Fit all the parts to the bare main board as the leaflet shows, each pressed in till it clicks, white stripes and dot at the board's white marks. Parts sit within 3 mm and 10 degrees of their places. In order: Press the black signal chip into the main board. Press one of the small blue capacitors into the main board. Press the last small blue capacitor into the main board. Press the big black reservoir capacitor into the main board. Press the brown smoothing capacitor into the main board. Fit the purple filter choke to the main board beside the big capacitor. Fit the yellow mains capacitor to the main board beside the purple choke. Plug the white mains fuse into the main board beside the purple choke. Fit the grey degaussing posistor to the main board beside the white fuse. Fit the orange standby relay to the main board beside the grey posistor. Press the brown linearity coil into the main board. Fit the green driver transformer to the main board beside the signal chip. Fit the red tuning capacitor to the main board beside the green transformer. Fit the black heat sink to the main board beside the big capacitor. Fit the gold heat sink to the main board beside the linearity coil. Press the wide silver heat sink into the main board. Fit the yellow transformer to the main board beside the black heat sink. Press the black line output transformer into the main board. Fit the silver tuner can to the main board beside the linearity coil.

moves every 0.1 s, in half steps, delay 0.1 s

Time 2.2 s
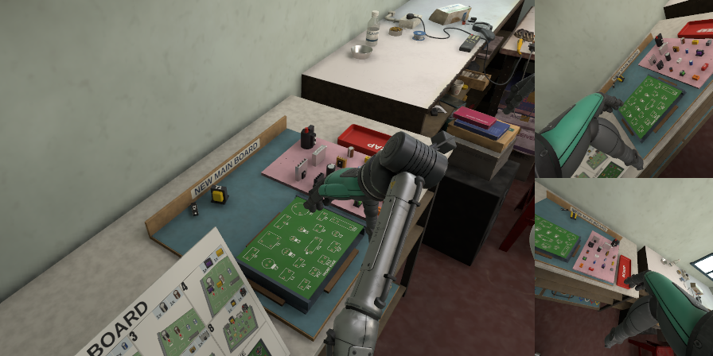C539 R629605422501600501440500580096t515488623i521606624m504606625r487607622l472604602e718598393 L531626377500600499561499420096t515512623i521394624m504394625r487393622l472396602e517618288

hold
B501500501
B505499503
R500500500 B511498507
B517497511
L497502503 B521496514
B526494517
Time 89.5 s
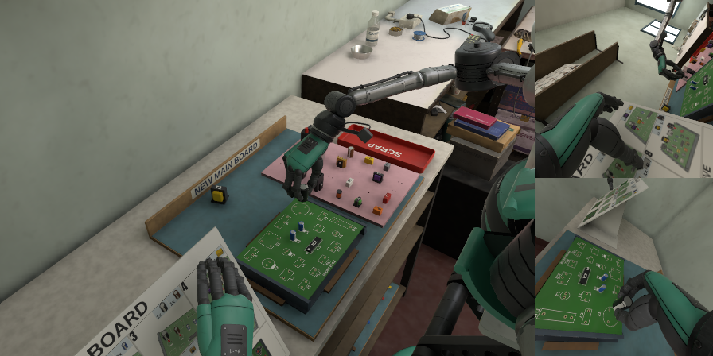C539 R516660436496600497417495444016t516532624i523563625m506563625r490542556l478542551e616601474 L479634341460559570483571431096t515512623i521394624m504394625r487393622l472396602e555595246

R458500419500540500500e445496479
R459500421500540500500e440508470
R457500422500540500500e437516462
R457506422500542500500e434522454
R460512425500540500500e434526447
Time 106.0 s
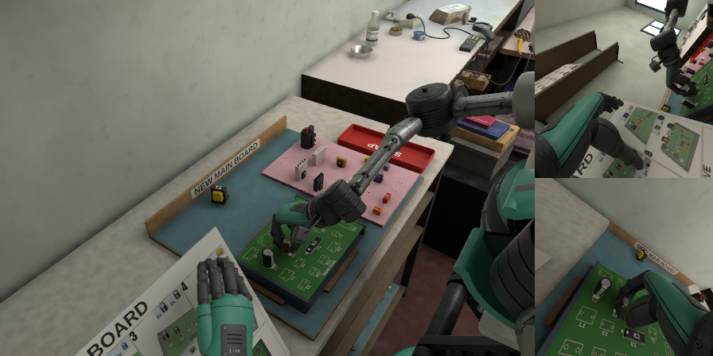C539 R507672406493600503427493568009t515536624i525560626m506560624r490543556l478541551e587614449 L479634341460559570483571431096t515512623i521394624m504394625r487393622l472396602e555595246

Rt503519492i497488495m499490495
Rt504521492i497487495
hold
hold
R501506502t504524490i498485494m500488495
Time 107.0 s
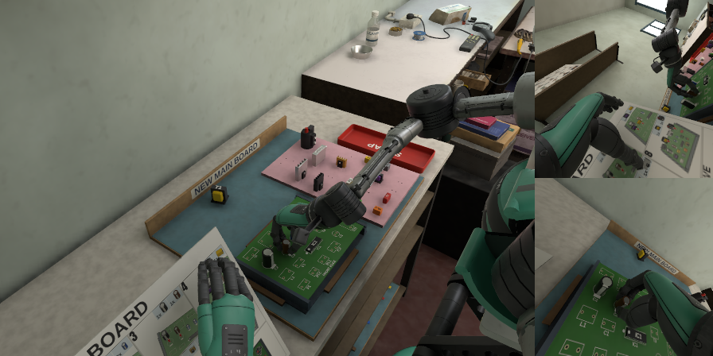C539 R507673406493600503427493568007t515537623i525559625m505559624r490543556l478541551e587615449 L480634341460559570483571431096t515512623i521394624m504394625r487393622l472396602e555595246

hold
R500520500t504526488i496486494m501489495
hold
R500520500
hold
R500512500e498496501
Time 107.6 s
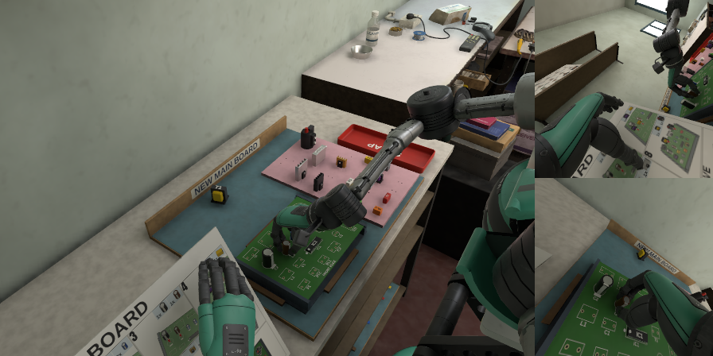C539 R507674406492600503427492568008t515537623i524560625m506559624r490543556l478541551e587616449 L480634341460559570483571431096t515512623i521394624m504394625r487393622l472396602e555595246

R499504498
R497500500
R499496498
R499496498
Rt502522491i497486495m499489495
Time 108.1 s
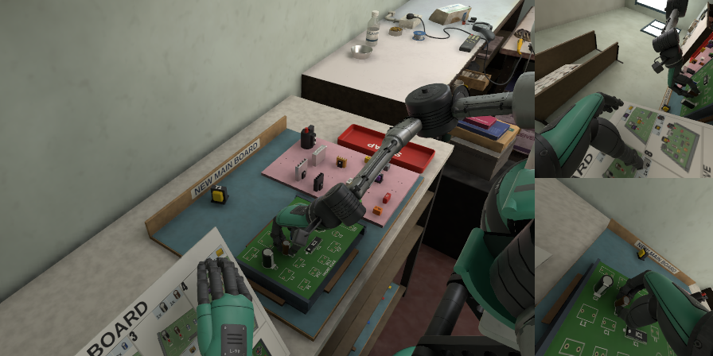C539 R507673406493600503427493568008t515537623i524561625m506559624r490543556l478541551e587614449 L479634341460559570483571431096t515512623i521394624m504394625r487393622l472396602e555595246

Rt503524490i497485495
Rt503525489m499488494
Rt503522491i497486495m500489495
Rt503517493i498489496m501492496
Rt503518493i497488496m501491496
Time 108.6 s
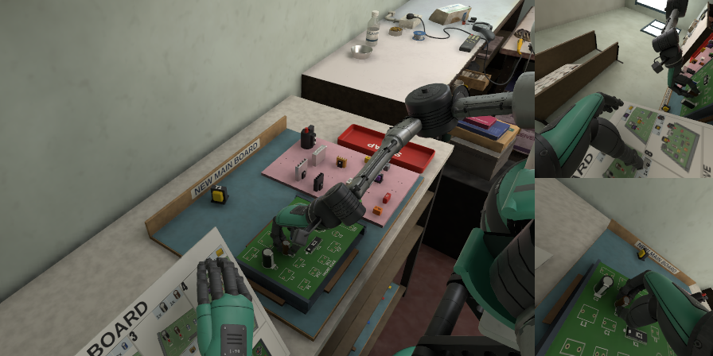C539 R507673406493600503427493568008t515537623i524561626m505559624r490543556l478541551e587614449 L479634341460559570483571431096t515512623i521394624m504394625r487393622l472396602e555595246

Rt503517493i498489496m501492496
R500498500t502514495i498491497m500493497
Rt500505498i499497499m500498499
R500500500t500499500i500501500m500501500
R500502500t500499500
Rt500499500i500502500m500502500
Rt500498500i500502500m500503500
R500500500t500494500i500506500m500507500r500499501l500499501
Rt500491500i499507499m500510500r500497503l501498503
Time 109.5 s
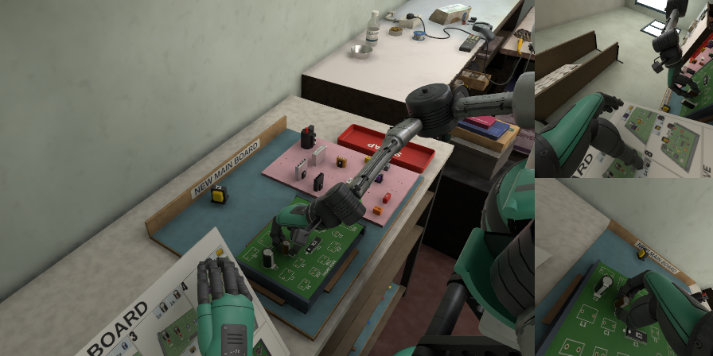C539 R507673406493600503427493568013t515534623i525563626m506561625r490543556l478541551e587614449 L479634341460559570483571431096t515512623i521394624m504394625r487393622l472396602e555595246

R500500500t500492501i499505500m500507501r500498506l501498505
Ri499502500m501502501r500499504l500499503
Rr500500503l500500502
R500498500r500500502l500500502
R500496500t500498500
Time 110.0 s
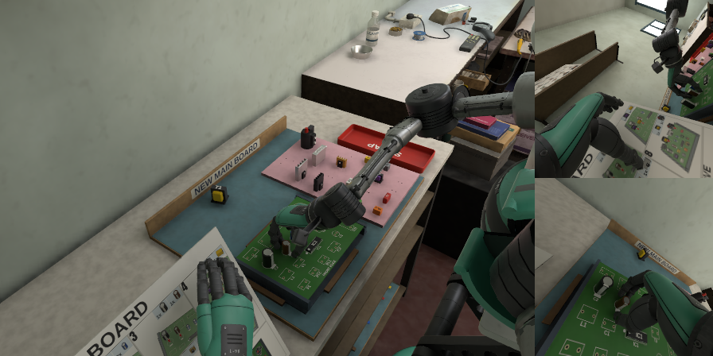C539 R507673406493600503427493568028t515526624i524569626m506569625r490540561l478539555e587614449 L479634341460559570483571431096t515512623i521394624m504394625r487393622l472396602e555595246

R500490500r500500502
R500484500r500500502l500500502
R500474500
R501466502t500501500r500500502
R501454502l501500501
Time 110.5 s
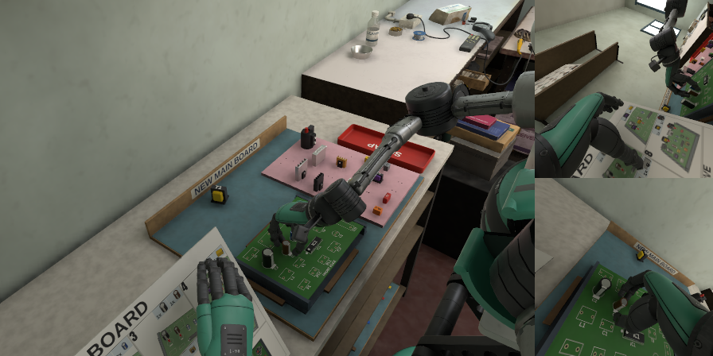C539 R507670406493600503427493568030t515524624i524569626m507569625r490540564l478539558e587613449 L479634341460559570483571431096t515512623i521394624m504394625r487393622l472396602e555595246

R500448500
R500452500e493476508
R500464500
R501478502
hold
